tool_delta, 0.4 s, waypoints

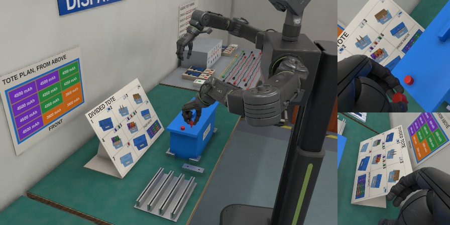R 87 476 1477, 0 100 0, -80 0 -59, 27, tips 13 20 105, 20 59 105, 6 59 105, -8 34 55, -18 33 50. L 102 616 1090, 0 100 0, 80 0 -60, 10, tips 13 -26 104, 20 -49 105, 5 -49 106, -8 -33 50, -17 -32 45. Base. Camera 839, 1 47 88, 100 -2 0

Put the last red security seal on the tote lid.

R498500500500500500499t500500500m500500500r500500500l500500500 L656439491500501516490t500490498i499505499m500506497r500500500l500500500 B500500500
